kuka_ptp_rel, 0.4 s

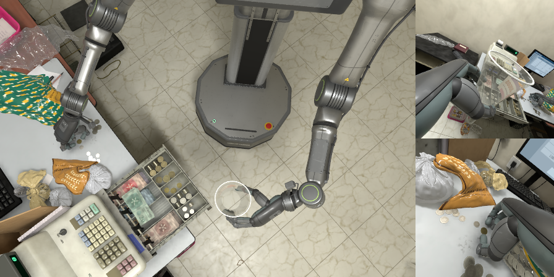R joints 0 39 59 24 -31 37, 476 -707 -1, 6 6 -100, 73 -68 0, 16, tips 20 32 128, 21 79 129, 8 52 89, -12 48 79, -25 47 71. L joints 28 -3 65 63 -63 -5, 660 -61 225, -31 -83 -47, -94 35 0, 68, tips 18 -14 148, 25 -101 149, 5 -99 149, -15 -94 145, -32 -106 130. Torso joints 945. Camera 705 -141 1278, -23 -3 -97, -10 99 0

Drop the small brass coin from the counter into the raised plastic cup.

R: PTP_REL {A1 0.36, A2 -0.12, A3 -0.87, A4 0.33, A5 0.43, A6 -0.56}
R: GRIP(15.9)
L: PTP_REL {A1 0.10, A2 -0.04, A3 -0.20, A4 -0.03, A5 0.08, A6 -0.04}
L: GRIP(52.7)
